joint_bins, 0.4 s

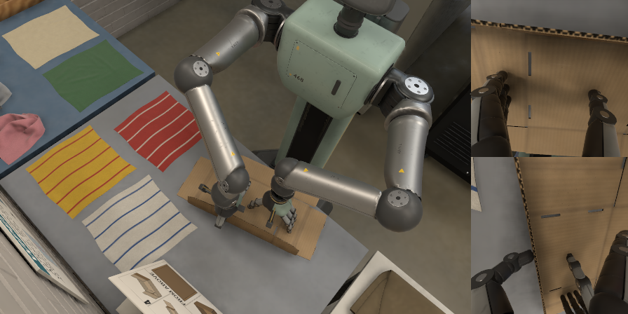R joints 98 3 -118 79 -71 26 -28, 492 -15 44, -24 -5 -97, -95 -21 24, 115, tips 0 -32 129, 23 102 130, 0 101 130, -23 102 130. L joints 96 25 -116 119 -67 -7 -75, 408 102 17, 1 1 -100, 23 -97 -1, 126, tips 0 75 145, 23 -74 146, 0 -74 147, -23 -74 147. Torso joints 706. Base. Camera 917 223 1202, -44 -25 -86, -61 78 8

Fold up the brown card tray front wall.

127 124 125 118 128 131 122 232 128 128 128 128 128 128 128 128 128 128 128 128 128 128 128 128 128 128 128 236 128 128 128 128 128 128 128 128 128 128 128 128 128 128 128 128
